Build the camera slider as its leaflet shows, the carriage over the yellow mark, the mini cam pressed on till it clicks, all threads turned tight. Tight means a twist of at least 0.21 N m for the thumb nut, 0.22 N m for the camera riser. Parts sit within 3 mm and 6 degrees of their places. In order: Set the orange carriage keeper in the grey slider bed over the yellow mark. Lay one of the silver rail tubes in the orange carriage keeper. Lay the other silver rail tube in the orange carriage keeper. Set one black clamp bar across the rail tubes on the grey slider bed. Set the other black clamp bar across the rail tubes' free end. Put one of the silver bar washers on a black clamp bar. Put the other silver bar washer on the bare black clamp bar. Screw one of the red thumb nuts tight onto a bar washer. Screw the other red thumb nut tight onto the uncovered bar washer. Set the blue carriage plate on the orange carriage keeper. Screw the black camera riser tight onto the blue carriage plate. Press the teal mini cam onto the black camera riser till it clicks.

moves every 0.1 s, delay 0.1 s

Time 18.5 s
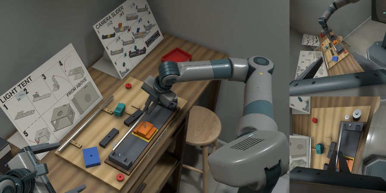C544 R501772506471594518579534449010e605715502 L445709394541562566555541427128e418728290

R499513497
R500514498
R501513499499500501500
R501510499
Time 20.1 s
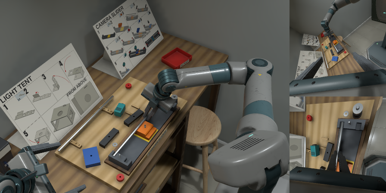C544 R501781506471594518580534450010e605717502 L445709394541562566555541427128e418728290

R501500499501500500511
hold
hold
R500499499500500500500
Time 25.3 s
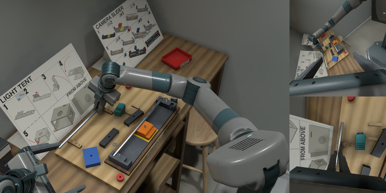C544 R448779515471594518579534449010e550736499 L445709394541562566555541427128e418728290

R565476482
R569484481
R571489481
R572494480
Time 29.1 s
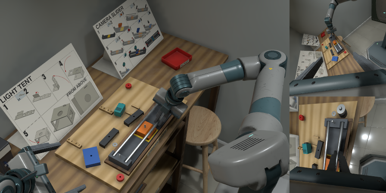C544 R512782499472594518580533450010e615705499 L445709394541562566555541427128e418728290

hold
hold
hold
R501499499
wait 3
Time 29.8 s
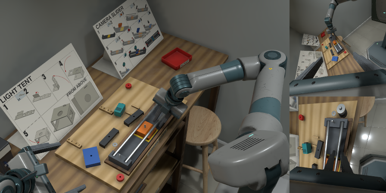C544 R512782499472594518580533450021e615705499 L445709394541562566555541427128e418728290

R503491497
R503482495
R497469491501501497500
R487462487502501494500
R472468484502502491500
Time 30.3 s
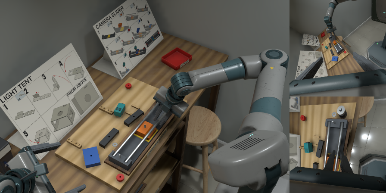C544 R513777498472594518580533450021e615704499 L446709394541562566555541427128e418728290

R460479482502502489500e415562516
R450490481502503488500
R442497479503502486500
R436503477503503485540e380534496
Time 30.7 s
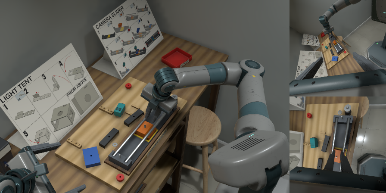C544 R502770493483597520582525448021e593722504 L445709394541562566555541427128e418728290

R432508475503502484540e383509491
R431511476504503484534e390485487
R431513477504503484500e398470483
R436513479504503485500e407464478
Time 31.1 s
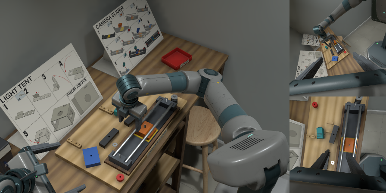C544 R480772486501598522584511446070e555729502 L445709394541562566555541427128e418728290

R449510484503502488500e426468478
R464506489502501493500e449475482
R481503494e472486489
R493501497501500500500
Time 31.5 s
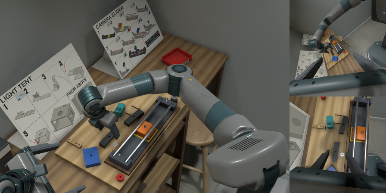C544 R462776480517595526583500444070e529718495 L445709393541562566555541427128e418728290

hold
hold
R500500500500500500500
hold
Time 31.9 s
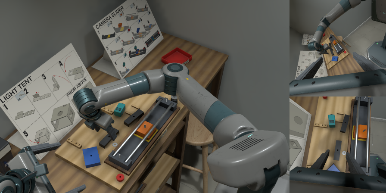C544 R460776479517595526583500444070e527716494 L445709394541562566555541427128e418728290

R501499499
hold
hold
hold
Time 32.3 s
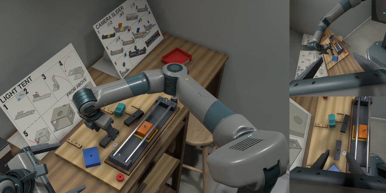C544 R460777479518595526583500444070e527716494 L445709393541562566555541427128e418728290

R501499500
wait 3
R502506501500500500480e499496500
R503512502e503495502
R505517504e503496502
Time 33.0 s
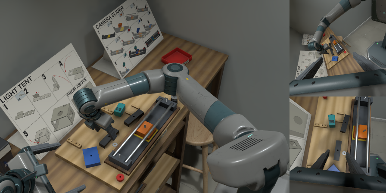C544 R460777480518595526583500444055e527716495 L445709393541562566555541427128e418728290

R504518505
R504516504
R503513503
R503508502500501501500
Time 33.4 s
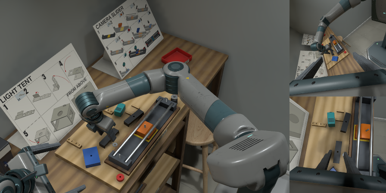C544 R461783481518595526583500444050e528716495 L445709393541562566555541427128e418728290

R502505501
hold
hold
hold
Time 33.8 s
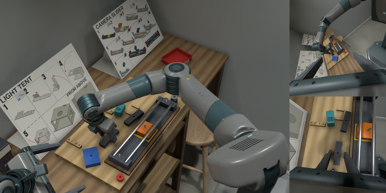C544 R462785482517595526583500444050e529717496 L445709394541562566555541427128e418728290

R501499499500500500460
R501499499500500500460
R501499499500500500460
R501499499500500500490
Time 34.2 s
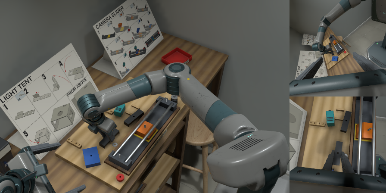C544 R462786482517595526583500444027e529717496 L445709394541562566555541427128e418728290

R501499500500500500490
R501499500500500500490
hold
R500499499
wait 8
R500492499
R501483498500497500500
R502471496500486500500e501475503
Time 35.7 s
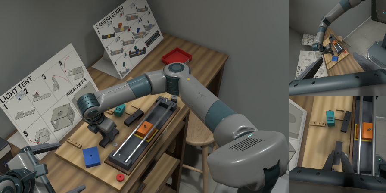C544 R461785482517595526583500444027e529717496 L445709394541562566555541427128e418728290

R504464492500473500500e508470506
R506462485500463500500e513468508
R509465479500458500500
R512470473500457500500
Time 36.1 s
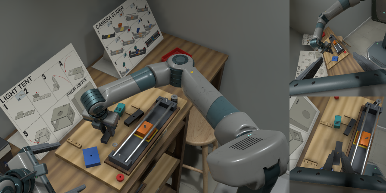C544 R462774479509595530595501470027e532708497 L445709393541562567555541427128e418728290

R514474470500456499500
R515479466500456499500
R516484464499456499500
R517489462499456499500
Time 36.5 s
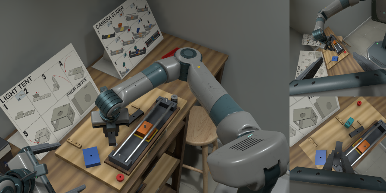C544 R467766469493595531598500520027e538703500 L445709394541562566555541427128e418728290

R518494461499456499500e516497505
R518502461500456500500e518500506
R516509463500457500500e516505505
R513514472499465500500
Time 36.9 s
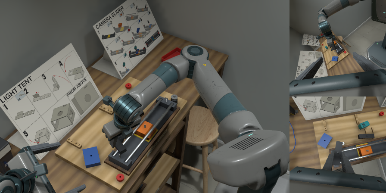C544 R472765457480595524576500565027e543702502 L445709394541562567555541427128e418728290

R508513481499474500500
R504510490499486500500e509513503
R502507495
R501504498500498500500
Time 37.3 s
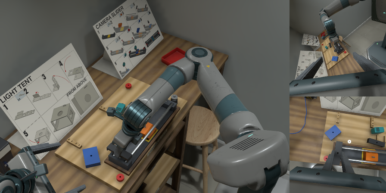C544 R475769451474595517554500584027e548705503 L445709394541562566555541427128e418728290

R501503499
hold
hold
hold
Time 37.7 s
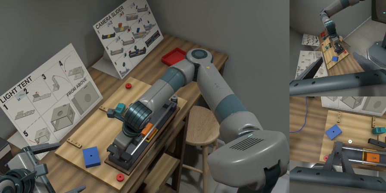C544 R475770451474595517553500585027e548707503 L445709394541562566555541427128e418728290

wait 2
R501500499501500501500
R501501499502500503500
R502503499
R501506499
R501508500
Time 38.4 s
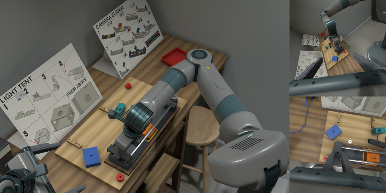C544 R475771451472594518553500585027e549708503 L445709394541562566555541427128e418728290

R501510500
R501510499
R501510499
R501508499
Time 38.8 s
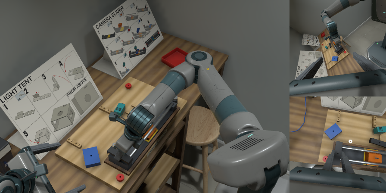C544 R475774451471594518553500585027e549710503 L445709394541562566555541427128e418728290

R500507499
R500504499
R500503499
hold
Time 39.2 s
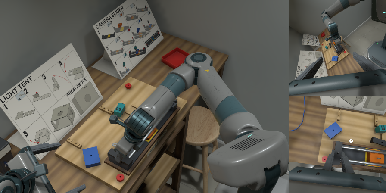C544 R475777451472594518553500584027e549711503 L445709394541562566555541427128e418728290

hold
hold
R501501499500500500515
hold
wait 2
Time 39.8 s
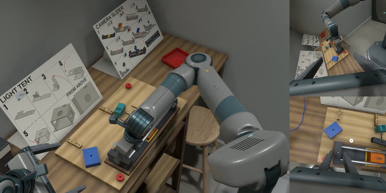C544 R475777451472594518553500584042e549712503 L445709394541562566555541427128e418728290

hold
hold
hold
R502492498
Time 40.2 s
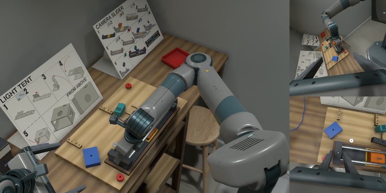C544 R475777451472594518553500585042e549712503 L445709394541562566555541427128e418728290

R505483498500502500500
R508471507498512499500
R511465519496524498500e507479503 Le500501501
R511472540493540496500e514481504
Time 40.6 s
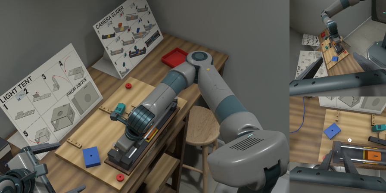C544 R477772452473595519559501581042e549710504 L445709394541562566555541427128e418728290

R511484557493551495500
R510499568494558495500
R510509573496561495510
R509515573500561496500
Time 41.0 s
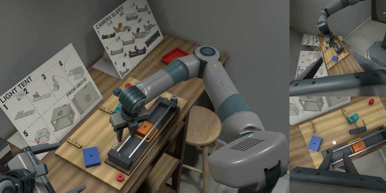C544 R480767470490597521593502537044e555705505 L445709394541562566555541427128e418728290

R509517573503562496500e500508500
R509518572507561497500e494505499
R509518569509559497500
R509515557510548497500
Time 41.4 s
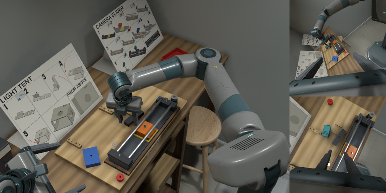C544 R482773494511597523595497468052e557707505 L445709394541562566555541427128e418728290

R507510541509535498500
R505505522506519499500
R502502509504509500500
hold
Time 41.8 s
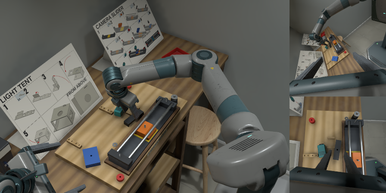C544 R485777507522594524575499434052e554709505 L445709394541562566555541427128e418728291

hold
hold
R502505501500499500484
R503511503
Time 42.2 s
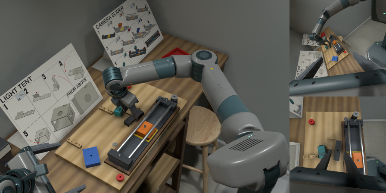C544 R484777508523594525574500433049e554709505 L445709394541562566555541427128e418728291

R505517504
R505518504
R504516503
R504512503
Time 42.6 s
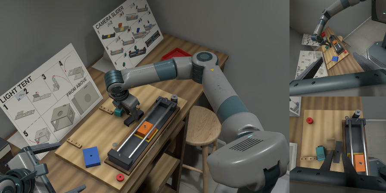C544 R486782509523594525575500433036e555711505 L445709394541562566555541427128e418728291

R502508502
R502505501
hold
hold
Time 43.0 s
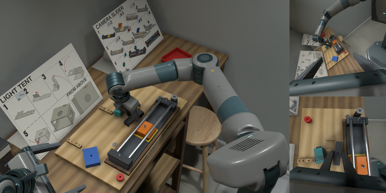C544 R486786510522594525575500433036e555713505 L445709394541562566555541427128e418728291

hold
R501499499500500500464
hold
hold
hold
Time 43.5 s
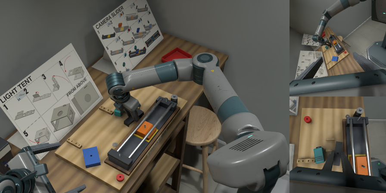C544 R486786510522594525575500433027e556713505 L445709394541562566555541427128e418728291

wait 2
R500491499
R501483499500498500500
R504472501500488500500
R509467504500476500500
R516466508501466500500
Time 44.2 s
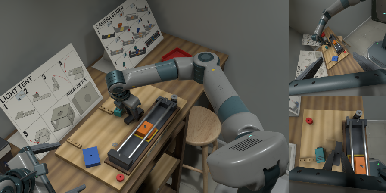C544 R487782511522594525577499436027e557711505 L445709394541562566555541427128e418728291

R522469511500461500500
R527475513500459500500e554486504
R530480514500459500500
R533485514500459500500
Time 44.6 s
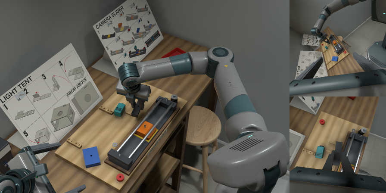C544 R493772514509594532596500472027e571707507 L445709394541562566555541427128e418728291

R534488514500459500500
R534491515500458500500
R535494514500458500500
R535497514500458500500
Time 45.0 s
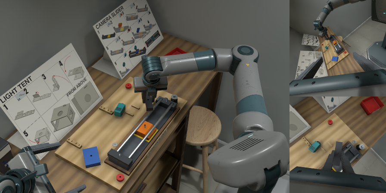C544 R503768519494594533598500519027e593705505 L445709394541562566555541427128e418728290

R536499513500458500500
R536501513500458500500
R535502512500459500500
R528503509500467500500
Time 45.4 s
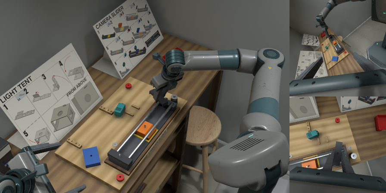C544 R515768524480594526578500562027e614704500 L445709394541562566555541427128e418728290

R520503506500476500500
R511503502500486500500
R506503501
R502503499
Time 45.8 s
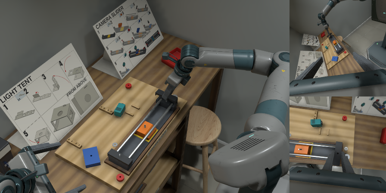C544 R523769527472594518555500583027e624704495 L446709394541562566555541427128e418728290

R501502499
hold
hold
hold
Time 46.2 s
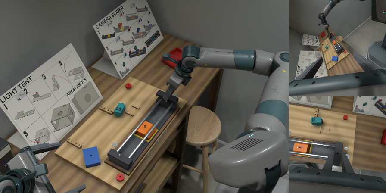C544 R523770527472594517553500585027e625704495 L445709394541562566555541427128e418728290

hold
hold
hold
hold
R500498498
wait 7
R500499499
R500500500
R500503500
R500505499
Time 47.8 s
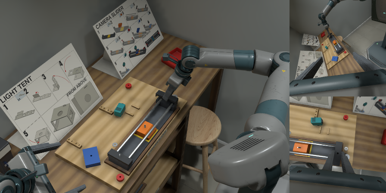C544 R523771527472594517553500585027e625704495 L445709394541562566555541427128e418728290

R500508499
R500509499
R501510499
R501509498
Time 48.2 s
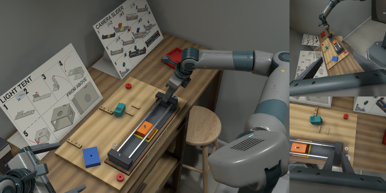C544 R523774527472594517553500585027e624704495 L445709394541562566555541427128e418728290

R501508498
R500506499
R500504499
R500502499
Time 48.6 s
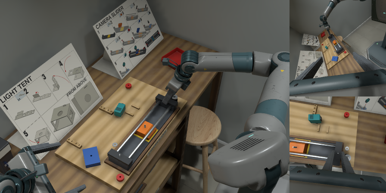C544 R523777527472594517553500585027e624704495 L445709394541562566555541427128e418728290

hold
hold
hold
hold
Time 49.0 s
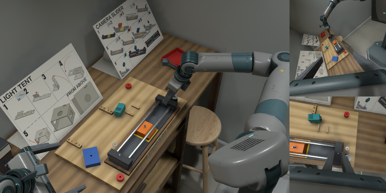C544 R523777527472594518553500585027e624704495 L445709394541562566555541427128e418728290

R501499499500500500515
hold
hold
hold
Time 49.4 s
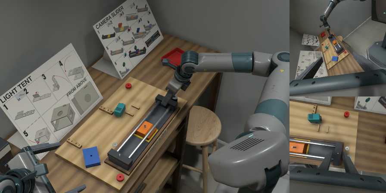C544 R523777527472594517553500585042e624704495 L445709394541562566555541427128e418728290

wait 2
R502492497
R504485496500501500500
R506476497497510500500
R506473500492521500500
R504478507487534499500
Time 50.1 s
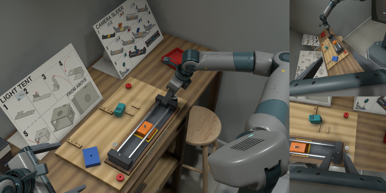C544 R524774527472595518555501583042e625704495 L445709394541562566555541427128e418728290

R501489514484544498500
R498500519483550497500
R497508520484553496488
R497512519486554495500
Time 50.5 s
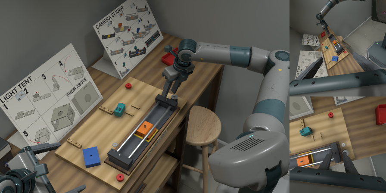C544 R524769531481597512586511550042e619704497 L445709394541562566555541427128e418728290

R498514518488555494500e464503514
R498516518490555493500e464502513
R498516516491553493500e464501512
R498513513494544493500
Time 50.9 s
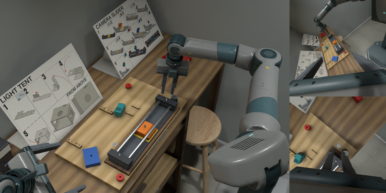C544 R523774537492600505599508489030e608705502 L445709394541562566555541427128e418728290

R499508509496532495500
R500504505499518497500
hold
hold
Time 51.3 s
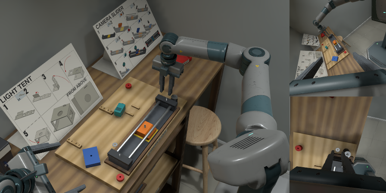C544 R523778541500600500586500449030e600705504 L445709394541562566555541427128e419728290

hold
R501498499500500500500
hold
hold
hold
